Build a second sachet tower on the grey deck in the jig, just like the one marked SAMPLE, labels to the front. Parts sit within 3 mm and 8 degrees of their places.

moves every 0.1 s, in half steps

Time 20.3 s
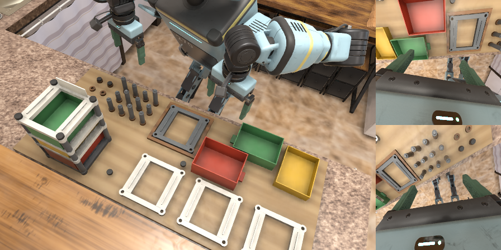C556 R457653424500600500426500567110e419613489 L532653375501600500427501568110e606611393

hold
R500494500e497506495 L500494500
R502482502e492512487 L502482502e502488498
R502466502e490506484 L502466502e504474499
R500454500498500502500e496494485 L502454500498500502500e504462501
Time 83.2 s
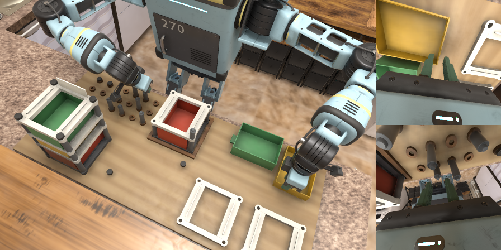C556 R467688419519588543409500541031e395635443 L584694332500600501455501410024e628625392

hold
hold
R498520500
R498538500
R500544500
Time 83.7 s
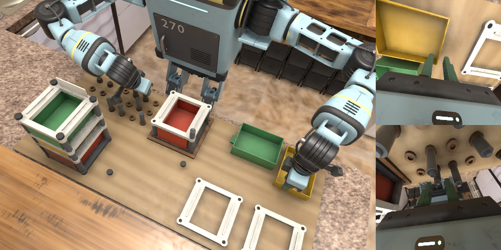C556 R466693419519588543409500541031e395637443 L584694332499600501455501411024e628625393

R500538498
R500528500
R500520500500500500469
R500510500
hold
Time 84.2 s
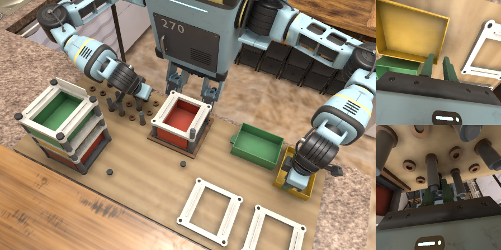C556 R466699419519588543409500541017e396641444 L584694332499600501455500411024e628625393

hold
R502496500
R504478501500504500500
R512458502500510500500e496474497
R542444505500522500500
R571442510500536500500
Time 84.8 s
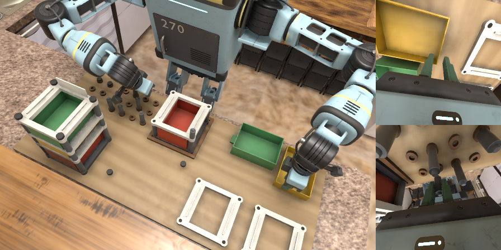C556 R470692420523588541413500549016e395636443 L584694332500600501455501411024e628625393

R593448511500548500500
R600458508500554498500
R603462501500560498500e529474472
R603460489500562498500e537466470
R598460470500562498500
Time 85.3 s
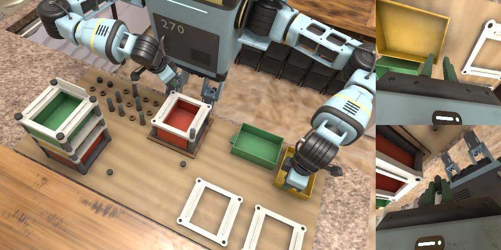C556 R497680421540588525447499585016e403629436 L584694332500600501455501411024e628625393

R593460450498562500500
R584464435498562500500
R573464423498558498500
R567472416498552498500
R560486421498546500500
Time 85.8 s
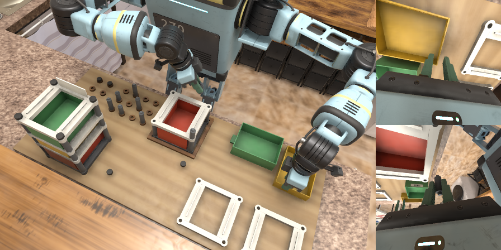C556 R519670404547588501498500600016e419620427 L584694332500600501455501411024e628625393

R542504440498534500500e548482481
R524518463498522500500
R507516483
hold
hold
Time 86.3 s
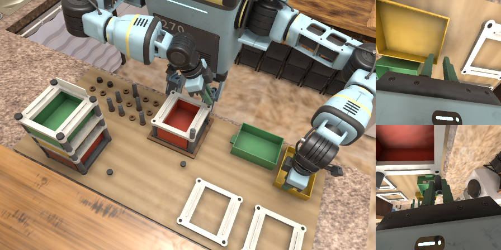C556 R525672395547588492516500599017e426618424 L584694332499600501455500411024e628625393

R500500500
R500502500
R500510500
R498516500
R498518500
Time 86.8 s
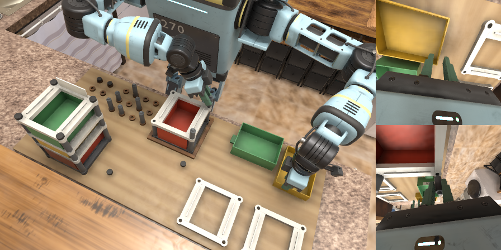C556 R525674395547588492516500599017e426619424 L584694332499600501455500411024e628625393

R498514500
R500512500
R500512500
hold
hold
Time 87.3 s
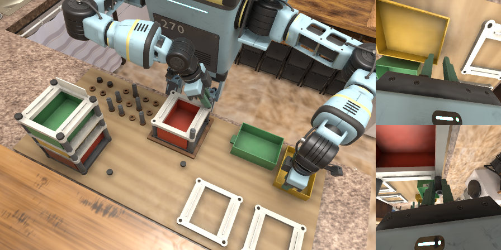C556 R525677395547588492516500599017e426620424 L584694332499600501455500411024e628625393

hold
R500504500500500500514
hold
hold
hold
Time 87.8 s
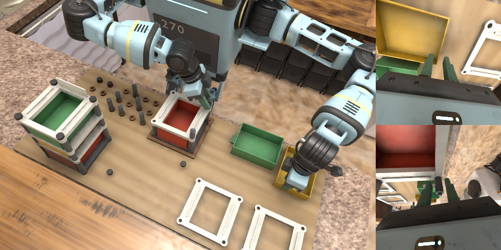C556 R525677395547588492516500599031e426621424 L584694332499600501455501411024e628625393

R500494500
R500476500
R498456500
R488454502502498502500
R471468503501496504500
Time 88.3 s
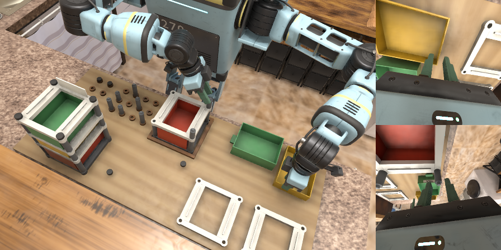C556 R523669395546588493515500599031e425617425 L584694332499600501455500411024e628625393

R439490504501492508500
R407510509502486512500
R391524510503480519500
R387528512503478521500
R389530510500476522500e448496534
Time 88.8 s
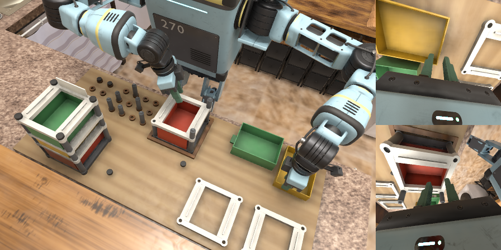C556 R497673397534594500499500600031e411617431 L584694332499600501455500411024e628625393

R387532510500476524500e452492535
R387530510498476524500e454494535
R387534510498476524500e454500535
R387532508496476524500e455500537
R389532508496478522500e455500539
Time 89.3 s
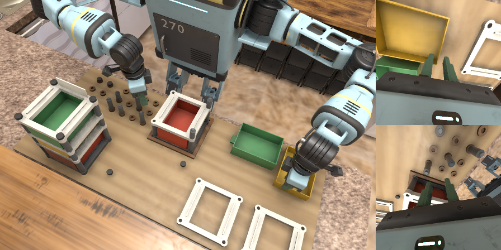C556 R466682400512599502476501597031e398616441 L584694332499600501455500411024e628625393

R393534509497480520500
R402532506497482518500
R424528506496486513500
R453524502497492508500
R480516501
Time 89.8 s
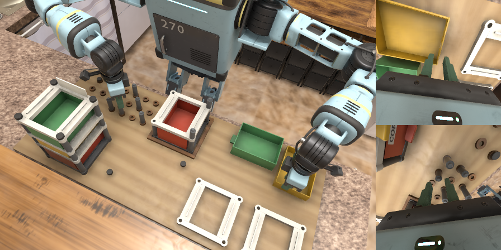C556 R446689401501600500464500593031e388619451 L584694332499600501455500411024e628625393

hold
R500500500
hold
R500502500
R500518500
R500534502502500502500
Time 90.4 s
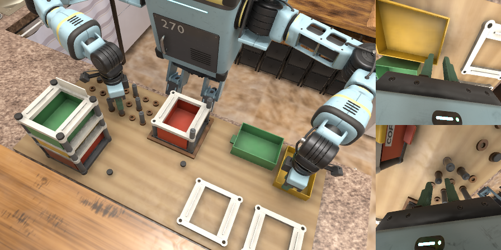C556 R446692401501600500464500593031e388620451 L584694332499600501455500411024e628625393

R498538502
R498534500
R500526500
R500516500
R500508500
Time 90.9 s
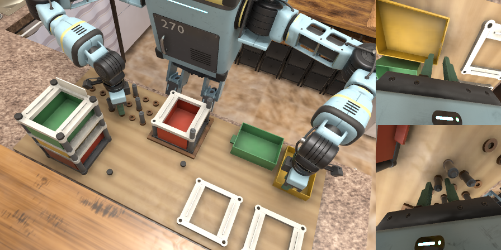C556 R446699401500600501464499593031e389624449 L584694332499600501455500411024e628625393

R500504500
hold
R500500500500500500469
hold
hold
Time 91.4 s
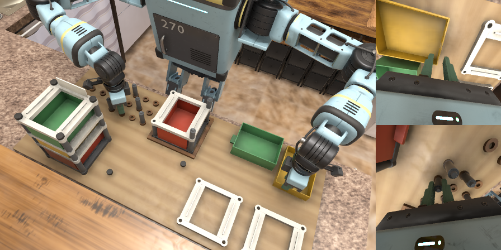C556 R446699401500600501464499593017e389624449 L584694332499600501455500411024e628625393

hold
R500496500
R500478500
R504456501e501470504
R522434504e509458497
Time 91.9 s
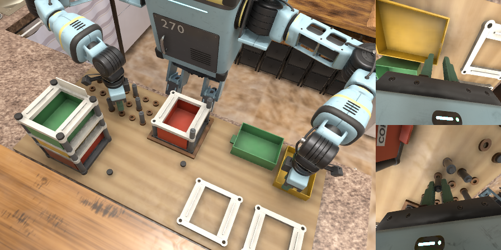C556 R447693401500600500465500593017e389621450 L584694332499600501455500411024e628625393

R542420505e516454488
R561426510e526460478
R577434513e538462468
R589448515e549466461
R595460516500500498500e556472456
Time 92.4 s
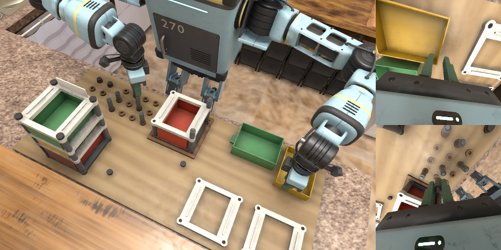C556 R466675405499600500464499593017e397611443 L584694332500600501455500411024e628625393

R597466514e562472457
R599476516
R597478514
R589490515
R563506510
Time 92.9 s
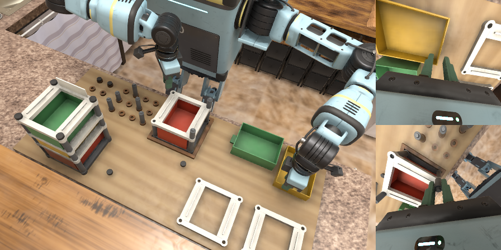C556 R491670409500600501464499593017e415605432 L584694332499600501455501411024e628625393

R537516506
R516514503
hold
hold
hold
R498508500
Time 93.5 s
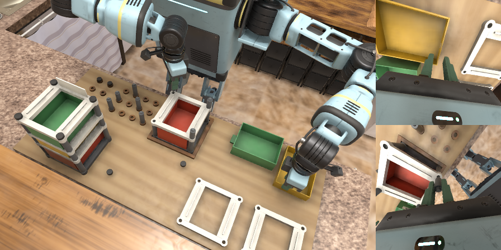C556 R494672409500600500465500593017e420606430 L584694332499600501455500411024e628625393

R496514499
R496514499
R498510500
R500508502
R502508500
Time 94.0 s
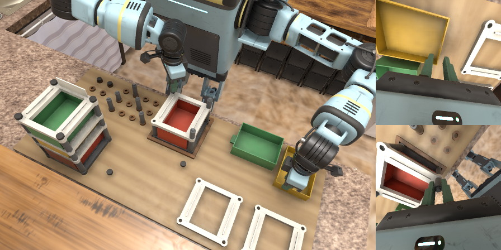C556 R493675409500600501465500593017e419608429 L584694332499600501455500411024e628625393

R500510500
R500512500
hold
hold
hold
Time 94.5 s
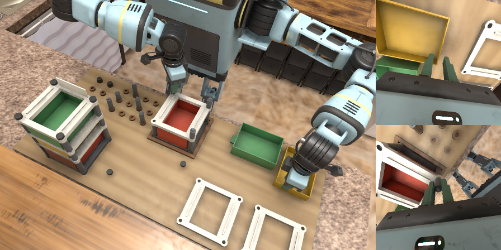C556 R493677409500600500465500593017e419609429 L584694332499600501455500411024e628625393

R500504500500500500514
hold
hold
hold
R500488500
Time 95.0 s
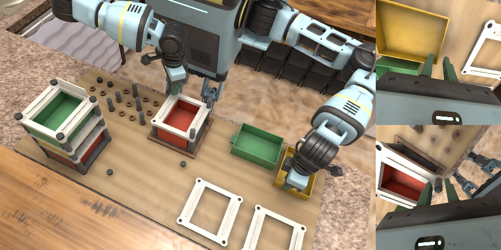C556 R493677409500600500464500593031e419609429 L584694332499600501455500411024e628625393

R500468500
R494456501
R483454503
R463470506
R434494509e442494535
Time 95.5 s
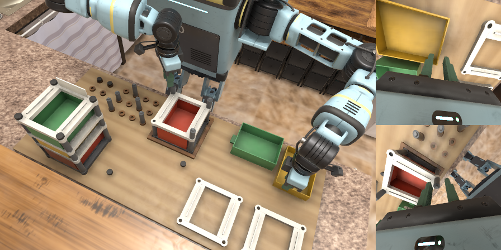C556 R488668410500600500464500593031e415604432 L584694332499600501455500411024e628625393

R413512512
R404524515
R404532517
R404534515
R407536513
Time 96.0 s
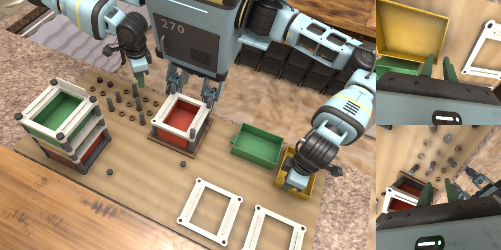C556 R462675414501600500465500593031e394609446 L584694332499600501455500411024e628625393

R408540515e441522563
R415544514
R421546511500500502500
R438546510
R461540506
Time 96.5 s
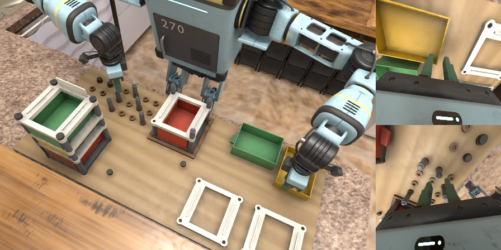C556 R442687417500600500464500593031e381617462 L584694332499600501455500411024e628625393

R484526501
R494512501
hold
R500500500
hold
R502510500
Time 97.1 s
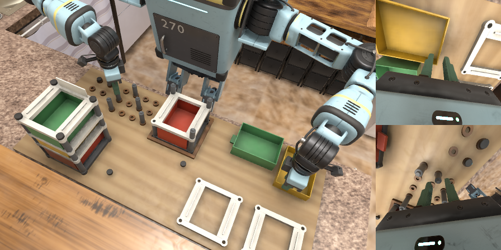C556 R441690417500600500464500593031e380619463 L584694332499600501455500411024e628625393

R502524500
R500536500
R500538500
R500530500
R500520500
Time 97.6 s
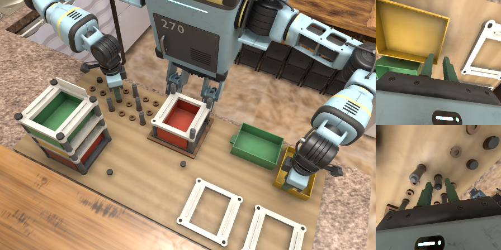C556 R441698417500600500464500593031e380624462 L584694332500600501455501411024e628625393

R500512500e503498496
Re503496496
hold
hold
R500498500500500500469
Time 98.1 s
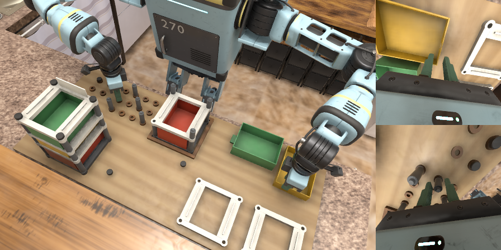C556 R441699417500600500464500593031e380624461 L584694332499600501455500411024e628625393

hold
R500500500
hold
R502492498
R505474495
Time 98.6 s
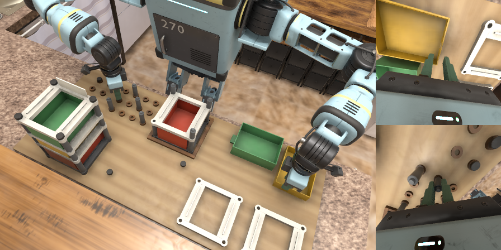C556 R441699417500600500465500593017e380623461 L584694332499600501455500411024e628625393

R517460481
R539454462
R556452444
R563452435
R566456432e562474433
